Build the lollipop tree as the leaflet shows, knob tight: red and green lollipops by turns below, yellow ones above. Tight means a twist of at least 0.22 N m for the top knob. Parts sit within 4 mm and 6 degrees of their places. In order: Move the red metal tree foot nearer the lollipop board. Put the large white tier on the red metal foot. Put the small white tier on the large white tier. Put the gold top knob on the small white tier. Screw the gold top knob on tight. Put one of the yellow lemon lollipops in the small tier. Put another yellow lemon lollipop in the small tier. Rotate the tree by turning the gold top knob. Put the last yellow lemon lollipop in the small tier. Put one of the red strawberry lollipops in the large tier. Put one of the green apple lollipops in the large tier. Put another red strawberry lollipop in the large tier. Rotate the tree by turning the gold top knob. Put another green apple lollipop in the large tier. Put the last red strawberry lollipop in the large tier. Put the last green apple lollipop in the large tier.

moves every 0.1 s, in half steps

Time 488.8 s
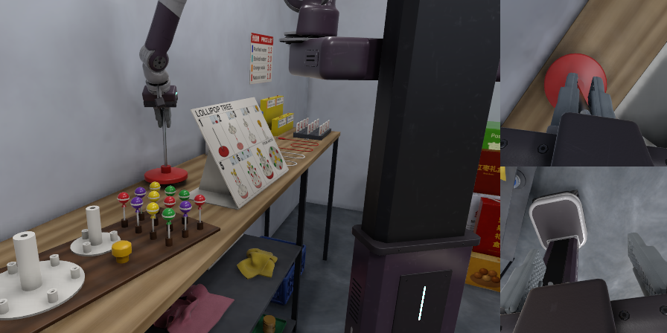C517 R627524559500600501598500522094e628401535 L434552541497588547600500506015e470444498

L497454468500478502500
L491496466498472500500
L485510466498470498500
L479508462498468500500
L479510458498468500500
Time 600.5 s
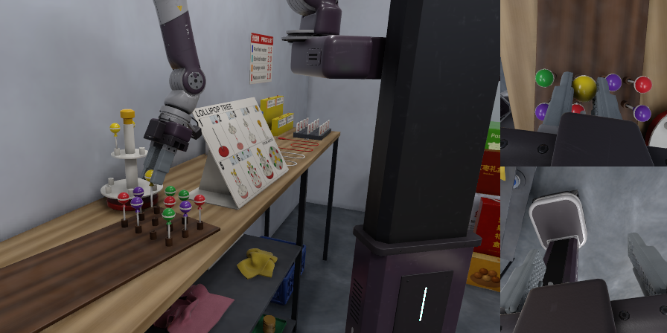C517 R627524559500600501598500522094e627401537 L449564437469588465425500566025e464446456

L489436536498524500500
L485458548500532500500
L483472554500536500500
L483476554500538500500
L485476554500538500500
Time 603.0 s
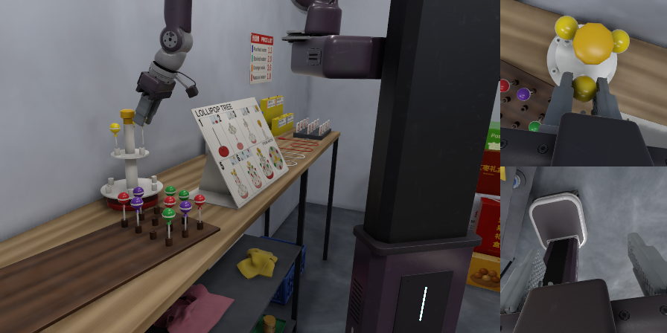C517 R627524559500600501598500522094e627401537 L430544491455589511528503596025e471425481

L492508502498500498500
L498510498
L504514498
L504518498
L502520498
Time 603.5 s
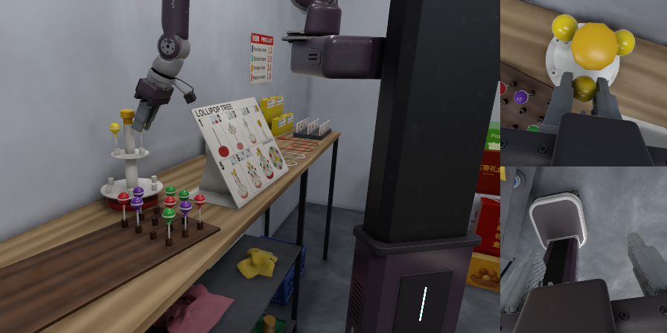C517 R627524559500600501598500522094e627401537 L429549491456589510528503596025e469429482

L502520498
L502512498
hold
hold
L504502498500500500513
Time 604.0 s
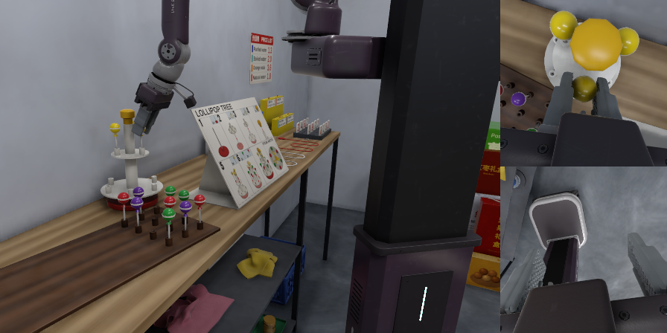C517 R627524559500600501598500522094e627401537 L429551491455589511528503596030e468432482

hold
L502498498
hold
L508486496
L516468494
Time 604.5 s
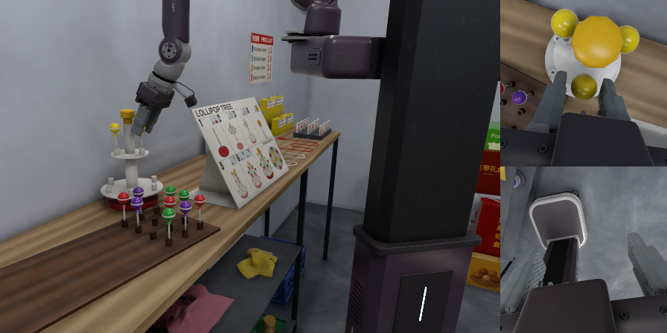C517 R627524559500600501598500522094e627401537 L429549491455589510528503596038e468431482

L520458488500496500500
L520462480500488500500
L514478472500478500500
L507498464500470500500
L503510462500466500500
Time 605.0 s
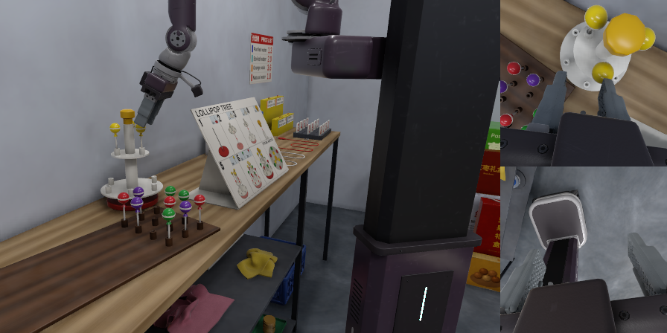C517 R627524559500600501598500522094e627401537 L433544484454589502510503599038e472424481

L501514462500464500500
L501516462500464502500
L503516460500466502500
L505518460500466502500
L505520462500466502500
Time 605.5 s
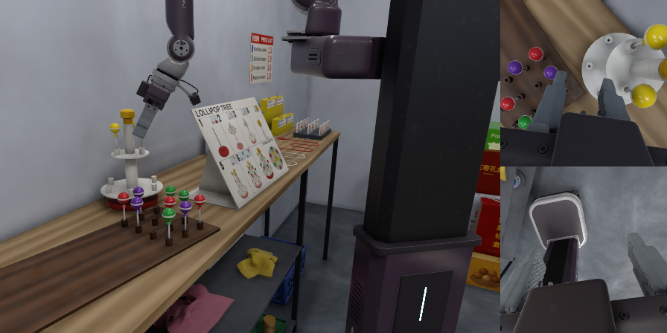C517 R627524559500600501598500522094e627401537 L433549474455588488476501597038e469429479

L505526462500466500500
L503530462500466500500
L503536464500466502500
L505540464500466502500
L505542462500466500500
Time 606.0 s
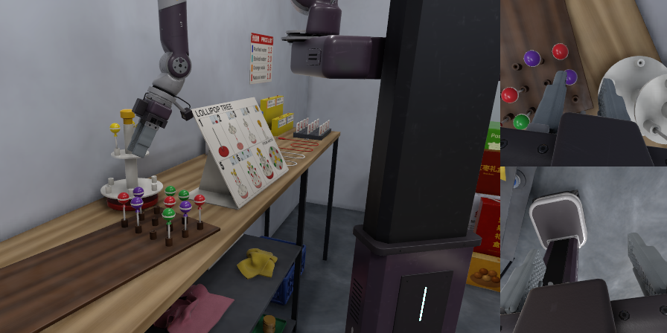C517 R627524559500600501598500522094e627401537 L433560464461588474446501584038e464439478

L505544462500466500500
L505544462500466502500
L505544464500466502500
L503542468500474500500
L496540474500486500500
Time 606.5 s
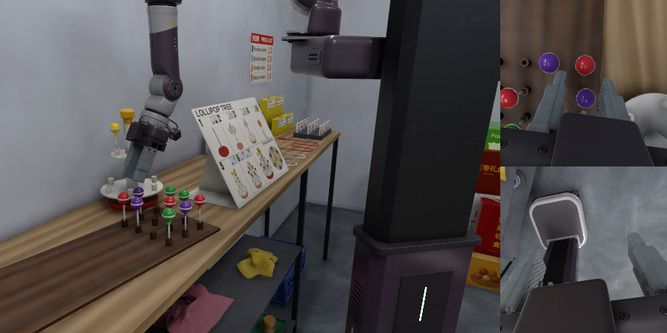C517 R627524559500600501598500522094e627401537 L433573454470589465424500565038e460452474

L494528484
L498512494
hold
hold
hold
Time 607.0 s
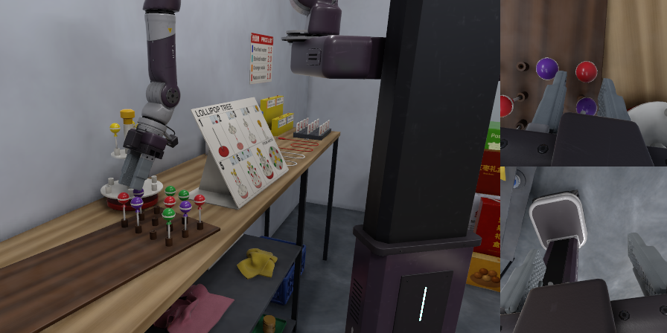C517 R627524559500600501598500522094e627401537 L432576453470588464424500565038e459456473

L498510496
L492522494
L490528492498500502500
L490526492
L492522492
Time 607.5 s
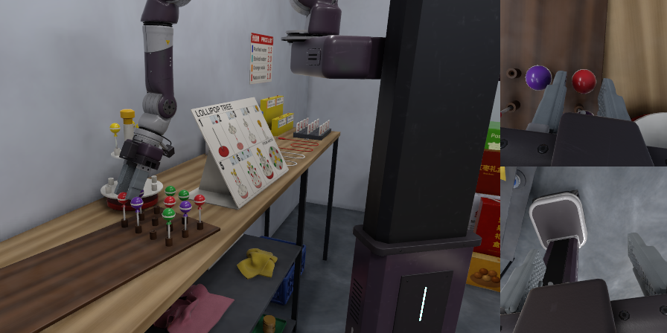C517 R627524559500600501598500522094e627401537 L429582451469588463424500565038e459463472

L496518492
L500512494
L500502496
hold
L502498500502500500462
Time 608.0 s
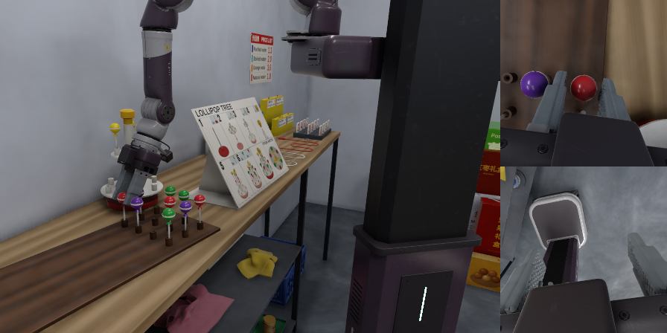C517 R627524559500600501598500522094e627401537 L429585450469588463424500565038e458466471

hold
L502498498500500500500
hold
L502494500
L502476500
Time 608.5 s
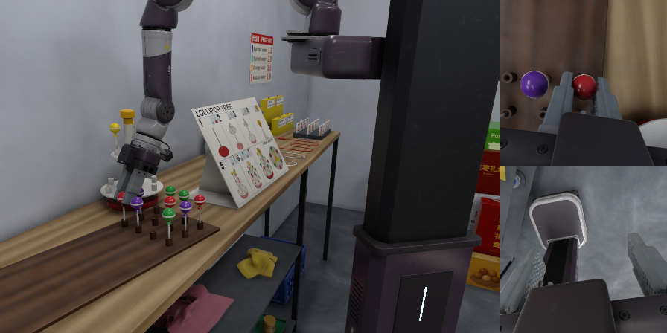C517 R627524559500600501598500522094e627401537 L429584450469588464424500565025e458465471

L502454498
L502434498
L504420500
L504408504
L504400508
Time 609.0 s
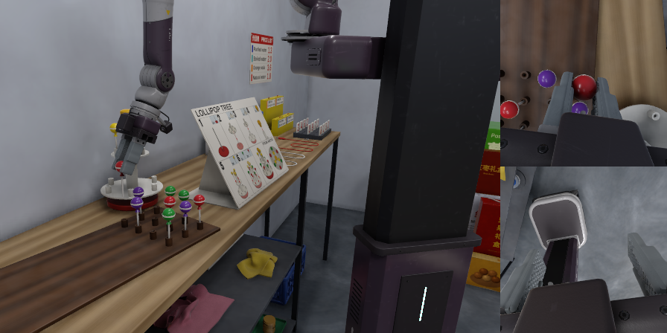C517 R627524559500600501598500522094e627401537 L429563451469588464424499565025e460447471

L506400520
L509404534500500498500
L511408546500502498500
L513416556
L517436572500504500500
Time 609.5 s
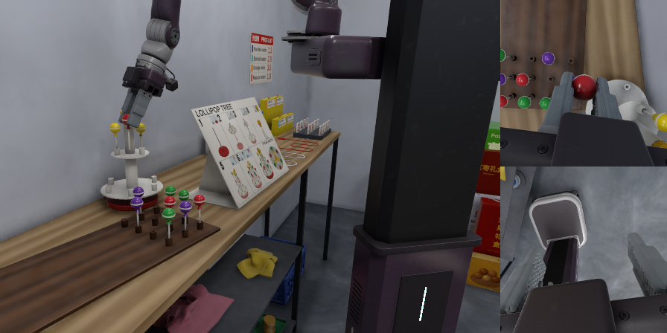C517 R627524559500600501598500522094e627401537 L431539463468588465425499566025e469423479

L519458586
L518480594500504498500
L520500600500504498500
L520518600502504498500
L518530594502506500500
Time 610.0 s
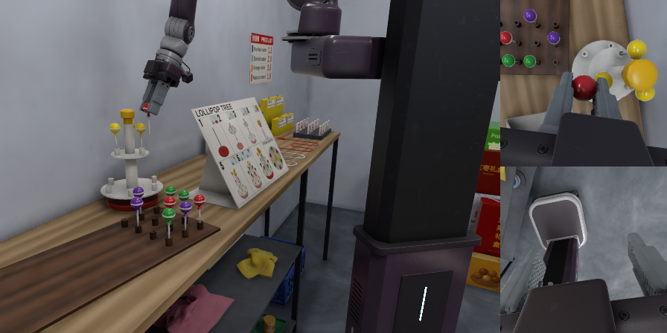C517 R627524559500600501598500522094e627401537 L436538490468588466428500569025e476421497

L519550582
L517568570502504500500
L513580556
L509588544
L499584532502502500500
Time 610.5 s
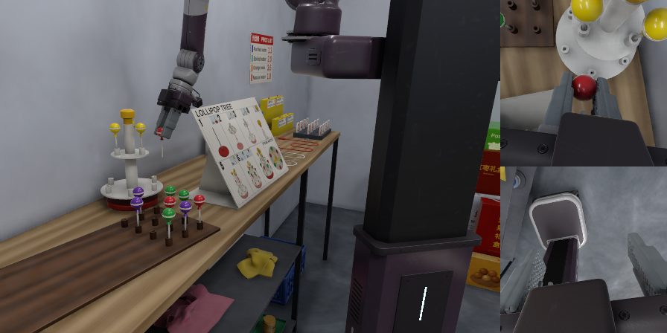C517 R627524559500600501598500522094e627401537 L439559506468588466429501570025e475439513

L490570520502504500500
L478548506
L470528493
L478512492
hold
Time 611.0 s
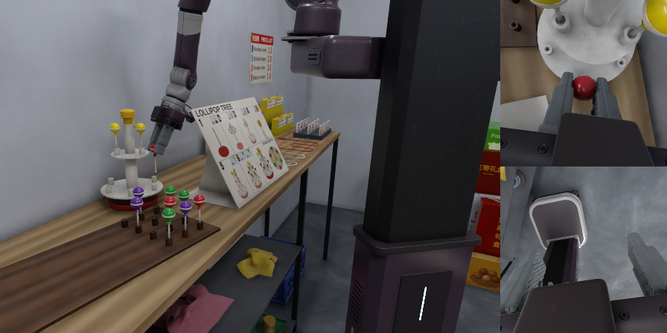C517 R627524559500600501598500522094e627401537 L433569507467589468430500572025e471452513

hold
hold
hold
L498502496
L494506494
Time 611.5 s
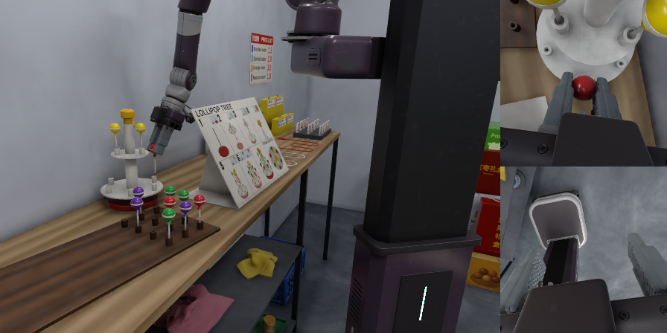C517 R627524559500600501598500522094e627401537 L433569507467589468430500572025e471452513

L496510496
L498510498
L502514498
L504518500
L502520500
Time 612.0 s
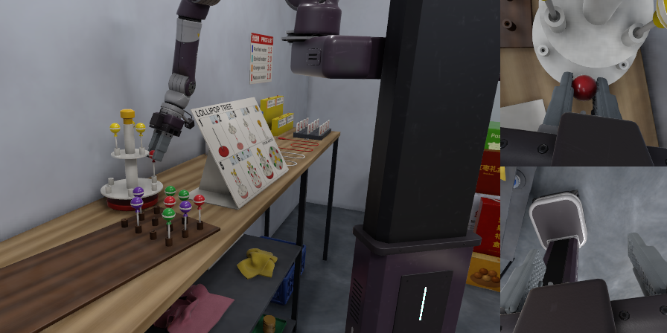C517 R627524559500600501598500522094e627401537 L433574507467589468430500572025e470456513

L502520498
L502512498
hold
hold
hold
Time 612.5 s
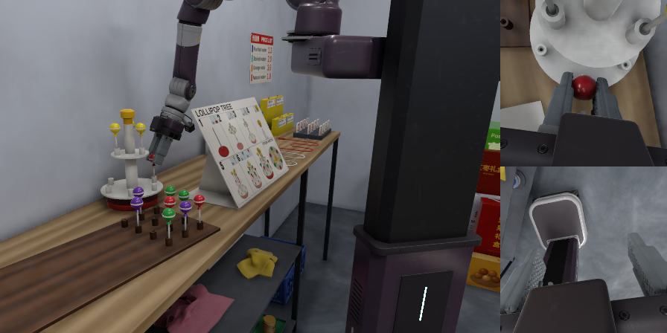C517 R627524559500600501598500522094e627401537 L432576507467588467430500572025e470459513

L502502498502500498513
hold
L502500498
hold
L504492500
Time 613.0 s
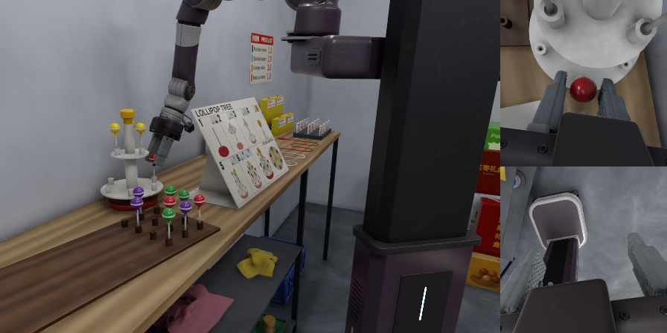C517 R627524559500600501598500522094e627401537 L432576507467589468430500572038e470459513

L510476504
L516458508
L518440506500504502500
L520426498498510500500
L518414482498516500500
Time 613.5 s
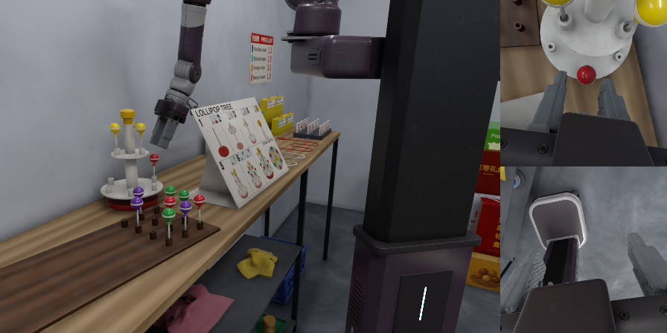C517 R627524559500600501598500522094e627401537 L436561508465589470434500575038e473446514

L517410468500522500500
L519418458500528500500
Re500498500 L521430452500530500500e513426458
L523448452498532500500
L523466452498534500500
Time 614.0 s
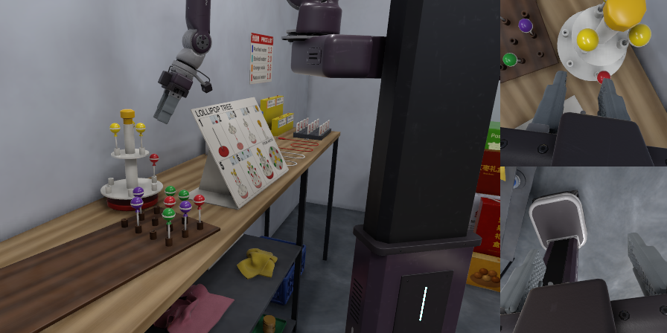C517 R627524559500600501598500522094e627401537 L441543497457588481458499591038e477425503

L525482450500534500500
L525490450500534498500
L527496450500534498500
L527502450500534500500
L525506452500534502500
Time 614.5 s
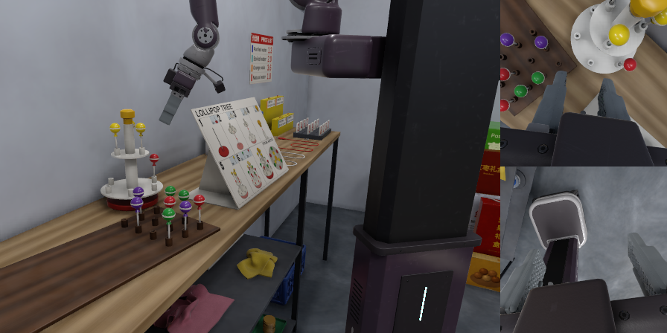C517 R627524559500600501598500522094e627401537 L448542483454589496490500600038e476421487

L525508454500534500500
L525514454500534500500
L527524454500534500500
L527538454500534500500
L525550454502532500500
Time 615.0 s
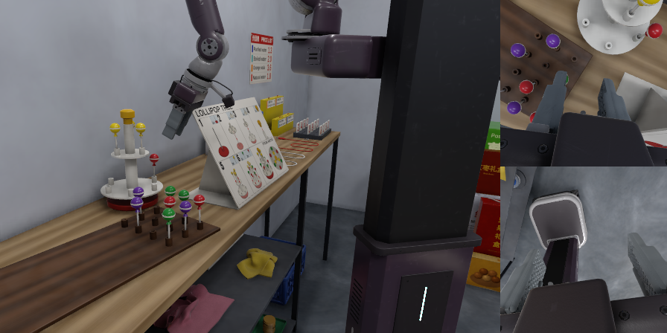C517 R627524559500600501598500522094e627401537 L454550471455589511523500597038e471428466

L523566458502530500500
L523578464500528502500
L521582470500524502500
L514578476500518500500
L504562488500510500500
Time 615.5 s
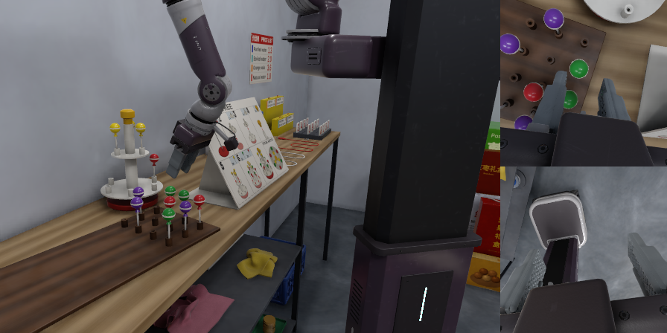C517 R627524559500600501598500522094e627401537 L458571462458588522545499589038e469451445

L494544500
L494522504
L500504502498500500500
L502498500
hold
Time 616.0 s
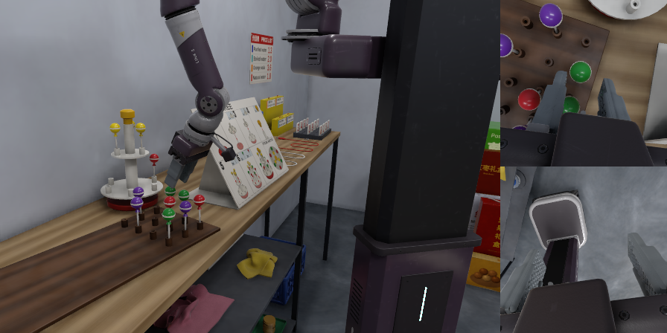C517 R627524559500600501598500522094e627401537 L457576463458588521545500589038e468457445

L500500498
L496512498
L490524500
L488526502
L488526504
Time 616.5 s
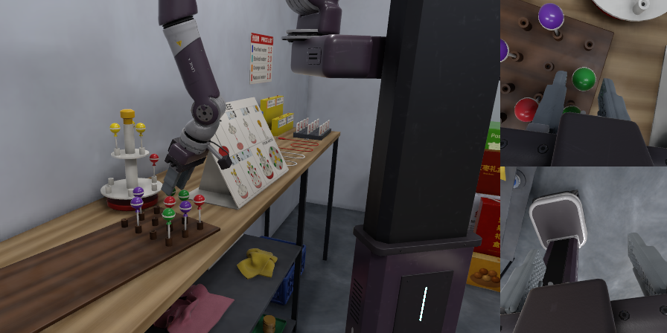C517 R627524559500600501598500522094e627401537 L455580463458588521545500589038e467462446

L490524504
L492520504
L496512502
hold
L502498500500500500500
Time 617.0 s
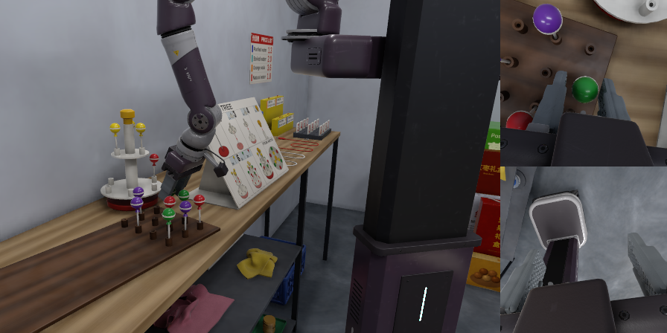C517 R627524559500600501598500522094e627401537 L453585463458588521545500589038e466466447

L502496500500500500462
hold
L502498500
hold
L502494500
L502476500
